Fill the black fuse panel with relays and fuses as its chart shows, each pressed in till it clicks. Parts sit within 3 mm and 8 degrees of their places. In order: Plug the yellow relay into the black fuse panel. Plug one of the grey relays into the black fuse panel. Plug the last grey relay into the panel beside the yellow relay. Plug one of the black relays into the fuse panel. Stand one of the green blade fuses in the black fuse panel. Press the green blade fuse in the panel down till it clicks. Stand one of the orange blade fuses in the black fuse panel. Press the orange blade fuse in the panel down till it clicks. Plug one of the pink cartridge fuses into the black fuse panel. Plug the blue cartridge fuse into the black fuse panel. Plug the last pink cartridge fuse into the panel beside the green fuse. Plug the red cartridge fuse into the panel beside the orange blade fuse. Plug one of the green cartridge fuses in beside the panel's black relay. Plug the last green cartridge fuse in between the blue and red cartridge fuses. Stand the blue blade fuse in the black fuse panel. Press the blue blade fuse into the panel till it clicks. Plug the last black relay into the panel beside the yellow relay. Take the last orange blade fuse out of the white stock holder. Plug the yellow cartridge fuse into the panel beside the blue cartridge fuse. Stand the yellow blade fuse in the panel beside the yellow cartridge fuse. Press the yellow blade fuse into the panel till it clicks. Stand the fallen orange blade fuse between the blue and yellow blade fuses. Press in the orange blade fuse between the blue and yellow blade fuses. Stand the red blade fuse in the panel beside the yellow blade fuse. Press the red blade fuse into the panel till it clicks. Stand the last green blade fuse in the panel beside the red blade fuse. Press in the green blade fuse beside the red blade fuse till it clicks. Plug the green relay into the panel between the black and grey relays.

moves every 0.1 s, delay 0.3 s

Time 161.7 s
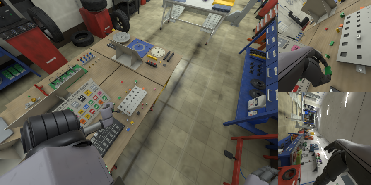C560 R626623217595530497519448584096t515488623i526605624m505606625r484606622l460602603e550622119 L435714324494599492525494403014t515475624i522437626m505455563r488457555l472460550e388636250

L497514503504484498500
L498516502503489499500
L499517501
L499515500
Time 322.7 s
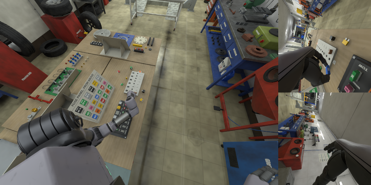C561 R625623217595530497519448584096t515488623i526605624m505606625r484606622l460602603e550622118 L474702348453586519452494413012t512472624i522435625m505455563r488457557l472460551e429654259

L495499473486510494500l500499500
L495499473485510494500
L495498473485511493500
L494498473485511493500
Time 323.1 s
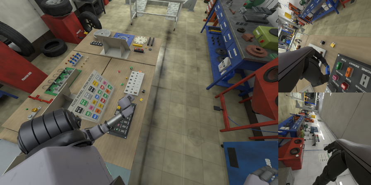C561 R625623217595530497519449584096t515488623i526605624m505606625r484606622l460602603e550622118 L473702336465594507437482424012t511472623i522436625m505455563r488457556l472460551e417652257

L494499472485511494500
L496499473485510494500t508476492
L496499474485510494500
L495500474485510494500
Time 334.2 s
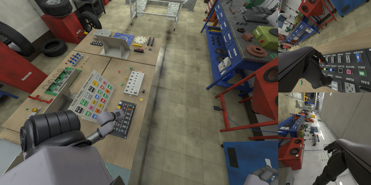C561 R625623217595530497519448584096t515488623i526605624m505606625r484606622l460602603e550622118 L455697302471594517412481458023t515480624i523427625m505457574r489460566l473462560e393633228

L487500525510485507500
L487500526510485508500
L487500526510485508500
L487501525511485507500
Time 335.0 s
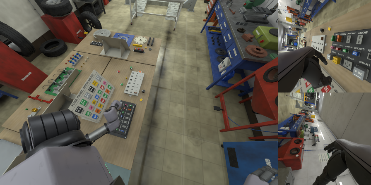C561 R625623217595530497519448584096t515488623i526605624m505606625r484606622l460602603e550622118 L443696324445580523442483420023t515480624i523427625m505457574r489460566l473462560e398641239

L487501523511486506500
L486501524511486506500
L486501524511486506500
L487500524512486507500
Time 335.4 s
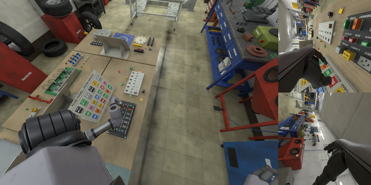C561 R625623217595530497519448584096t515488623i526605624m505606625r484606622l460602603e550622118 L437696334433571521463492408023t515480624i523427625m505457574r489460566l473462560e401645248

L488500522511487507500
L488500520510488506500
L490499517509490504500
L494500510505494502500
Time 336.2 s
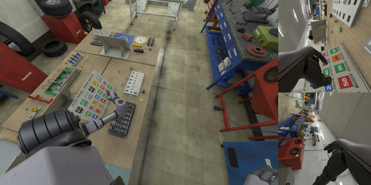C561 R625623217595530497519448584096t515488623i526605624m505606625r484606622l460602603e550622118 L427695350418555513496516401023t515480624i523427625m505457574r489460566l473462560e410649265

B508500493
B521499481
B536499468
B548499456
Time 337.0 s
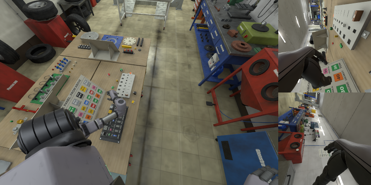C561 R628621213595530496520448583096t515488623i526605624m505606625r484606622l460602603e550620115 L432692350418555515494517402023t515480624i523427625m505457574r489460566l473462560e410647262

B547498457
B535499468
B520500481
hold
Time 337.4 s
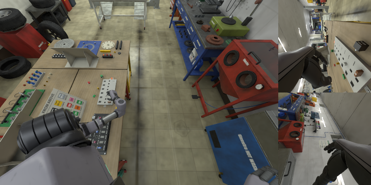C560 R629624215595530496520448583096t515488623i526605624m505606625r484606622l460602603e552622118 L433695353417555514494517402023t515480624i523427625m505457574r489460566l473462560e412650264

hold
hold
hold
hold
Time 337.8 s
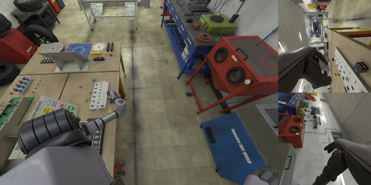C561 R626624216595530497519448584096t515488623i526605624m505606625r484606622l460602603e551623117 L428696350417555513496517402023t515480624i523427625m505457574r489460566l473462560e411650264

hold
L501510500
L501521501
L502531501
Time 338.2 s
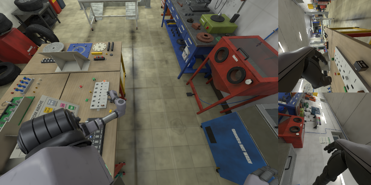C561 R630625218595530498518448584096t515488623i526605624m505606625r484606622l460602603e556624119 L430697350417555512496517401023t515480624i523427625m505457574r489460566l473462560e415651264

L502535501
L503531501
L502522501
L501512501
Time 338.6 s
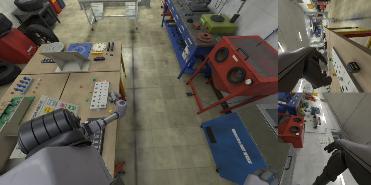C561 R626624216595530497519448584096t515488623i526605624m505606625r484606622l460602603e551623118 L428705350417554513496517402023t515480624i523427625m505457574r489460566l473462560e415651265

hold
hold
hold
hold
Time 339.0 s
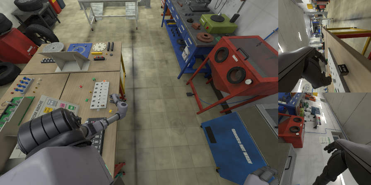C561 R626624216595530497519448584096t515488623i526605624m505606625r484606622l460602603e551623118 L429713351417554513496517402023t515480624i523427625m505457574r489460566l473462560e420653266

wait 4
L499500500
hold
hold
hold
L499501498499500494500
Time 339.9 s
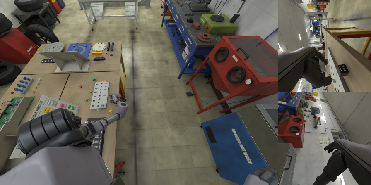C561 R626624216595530497519448584096t515488623i526605624m505606625r484606622l460602603e551623118 L429713351417555513495517402023t515480624i523427625m505457574r489460566l473462560e420653266

L497504497498501489500
L496509497498501486500
L496514498498501487500
L498518499499501491500
L499520500
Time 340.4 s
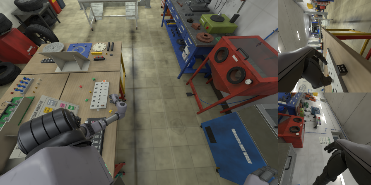C561 R626624216595530497519448584096t515488623i526605624m505606625r484606622l460602603e551623118 L428714350422561513496516401023t515480624i523427625m505457574r489460566l473462560e417652265

L501518500
L501513500
L500508500
L499505500
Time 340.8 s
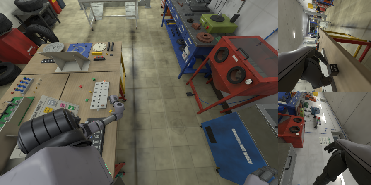C561 R626624216595530497519449584096t515488623i526605624m505606625r484606622l460602603e551623118 L428722350430571512497514401023t515480624i523427625m505457574r489460566l473462560e415651265

L500503500
hold
hold
Lt500499500
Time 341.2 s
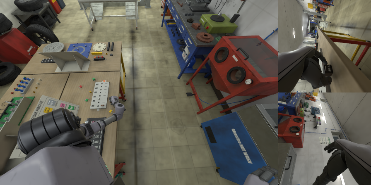C561 R626624216595530497519449584096t515488623i526605624m505606625r484606622l460602603e551623118 L428726350430571513497515401023t515480624i523427625m505457574r489460566l473462560e417652265

Lt500496500i500504500
hold
Lt500496500
Lt500497500i500504500
Lt500497500
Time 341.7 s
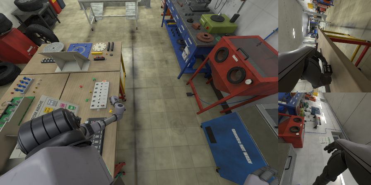C561 R626624216595530497519448584096t515488623i526605624m505606625r484606622l460602603e551623118 L428726350430571513497515401020t515478624i523429625m505457574r489460566l473462560e417652265

Lt500497500i500504500
Lt500497500i500504500
Lt500499500i500502500
Lt501494499i500506498m500500498r500500498l500500498
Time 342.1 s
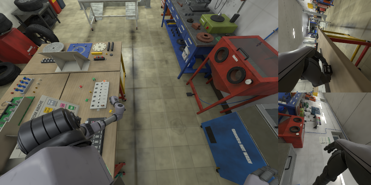C561 R626624216595530497519448584096t515488623i526605624m505606625r484606622l460602603e551623118 L428726350430571513497515401014t515474624i522434625m505457574r489460566l473462560e417652265

Lt501490498i499509497m500500497r500500497
Lt501489497i499509497m500500497r500500497l500500497
Lt501488497i499510497m500500497r500500497
L500498500m500500497r500500497l500500498
L500495500m500500497r500500497l500500498
L500489500m500500497r500500497l500500498
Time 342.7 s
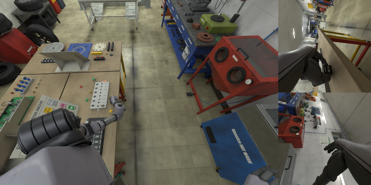C561 R626624216595530497519449584096t515488623i526605624m505606625r484606622l460602603e551623118 L428726350430571513497515401012t515473624i522435625m505457572r489460564l473462558e417652265

L499481500
L500472500t503489497m500500497r500499497l500499498
L500466500
L500466500t503490498m500500497l500499498
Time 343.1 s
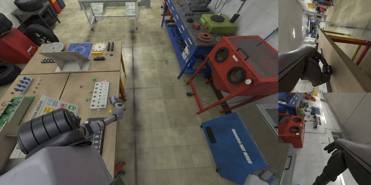C561 R626624216595530497519448584096t515488623i526605624m505606625r484606622l460602603e551623118 L428724350430571513497515401012t514472624i522435625m505457568r489460559l473462555e416651265

L500471500m500499498r500499499l500499498
L500482500
hold
hold
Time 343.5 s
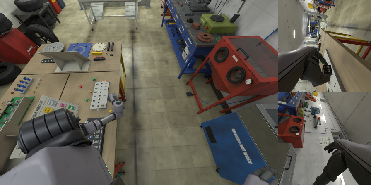C561 R626624216595530497519448584096t515488623i526605624m505606625r484606622l460602603e551623118 L428713349431571513497515401012t514472624i522435625m505456565r488459557l473461553e409649263

hold
B499500501
B497497510
B493493526
B489488543
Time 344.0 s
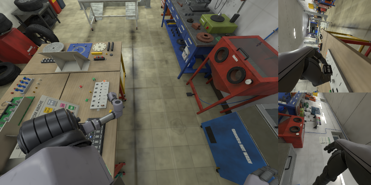C561 R626624216595530497519449584096t515488623i526605624m505606625r484606622l460602603e551623118 L428706349430571513497515401012t515473624i522435625m505456563r488458556l472461551e407648264

B486483557
B484481566
B484481567
B485482562
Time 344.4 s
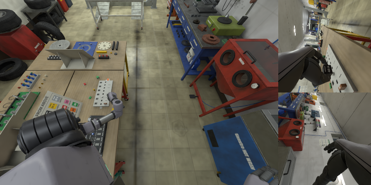C560 R626625220595530499517448584096t515488623i526605624m505606625r484606622l460602603e553624120 L425707350430571511499515401012t515473624i522435625m505456563r488458556l472461551e406649263

B488486549
B492491533
B497496514
hold
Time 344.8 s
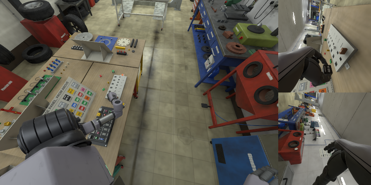C561 R626624215595530499517449584096t515488623i526605624m505606625r484606622l460602603e553623115 L424706343430571511500514401012t515473624i522435625m505456563r488458556l472461551e406648257

hold
hold
hold
hold
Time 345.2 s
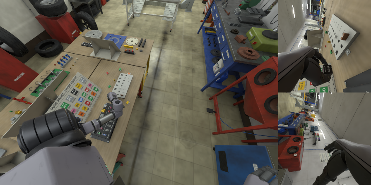C562 R625625212595530497519449584096t515488623i526605624m505606625r484606622l460602603e549624114 L427707346431571513497515401012t515473624i522435625m505456563r488458556l472461551e406649260

L502501501498501497500t502486496i499513496r500499500l500499500
L504502503495503493500t503478493i498520493
L505504505492504490500t503475492i498523491
L506505505491505488500i498524491
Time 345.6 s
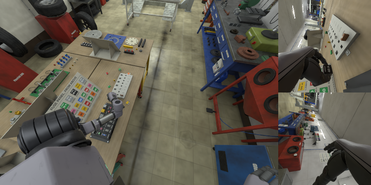C560 R627627216595530498518449584096t515488623i526605624m505606625r484606622l460602603e553626118 L428709348430571512498515401012t515473624i522435625m505456563r488458556l472461551e408651262

L507505505490506486500t505475492
L507505505489506485500i498524490
L508505506489506485500m500499499
L508505505489506485500
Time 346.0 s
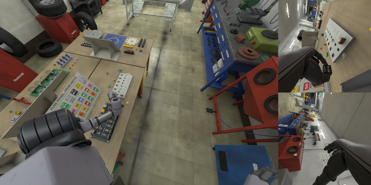C560 R627627216595530498518448584096t515488623i526605624m505606625r484606622l460602603e553626117 L430711350441580508494505400011t513471624i522436625m505456563r488457556l472460551e403649265

L508504504489506486500
L508504504489506486500
L509504505489506485500
L508504505489506485500t507475491
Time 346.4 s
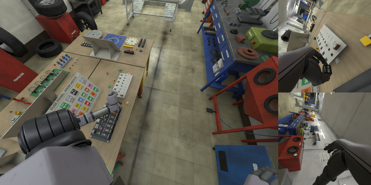C560 R627627216595530498518448584096t515488623i526605624m505606625r484606622l460602603e553626117 L434714352459591499485492401011t513471624i522436625m505455563r488457556l472460551e395643272

L507503504489505486500
L507503503490505486500
L508503503490505485500
L507502503490504484500
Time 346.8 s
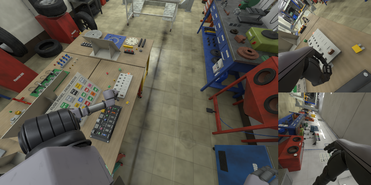C560 R627627216595530498518448584096t515488623i526605624m505606625r484606622l460602603e553626118 L438716353478597487473481406011t513471624i522436625m505455562r488457556l472460551e388636281

L507501502490504484500
L507501501490504484500
L508501500491503483500
L508501499492502483500
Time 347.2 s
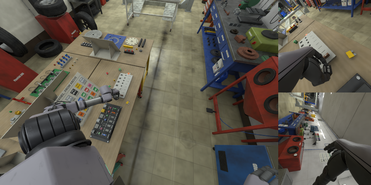C560 R627627216595530498518448584096t515488623i526605624m505606625r484606622l460602603e553626118 L442717353495597475463475411011t514471624i522436625m505455562r488457556l472460551e385629289

L507500498493502483500
L507500497493501483500
L507502495493500482500
L507504494494500482500
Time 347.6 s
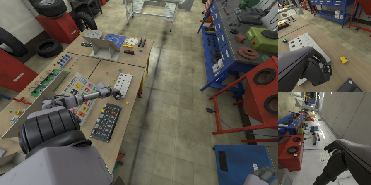C560 R627627216595530498518449584096t515488623i526605624m505606625r484606622l460602603e553626118 L446718353518590461451474417011t514471624i522436625m505455562r488457556l472460551e384624295

L506507494496500483500
L505510495497499486500
L503514496498499491500
L502516498
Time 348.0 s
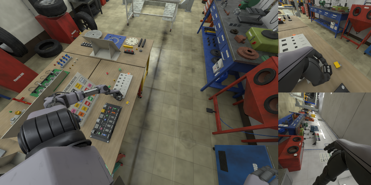C560 R627627216595530498518449584096t515488623i526605624m505606625r484606622l460602603e553626118 L450718351540579453444480419011t514471624i522436625m505455562r488457556l472460551e387624299

L501514499500500499500
L500511500
L499506500t507475491
hold
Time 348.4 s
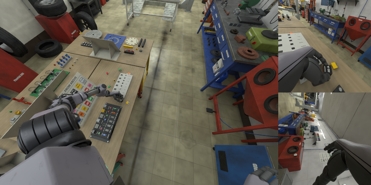C560 R627627216595530498518449584096t515488623i526605624m505606625r484606622l460602603e553626118 L452723349551572452443486419011t514471624i522436625m505455562r488457556l472460551e393630299

hold
hold
L500500500
hold
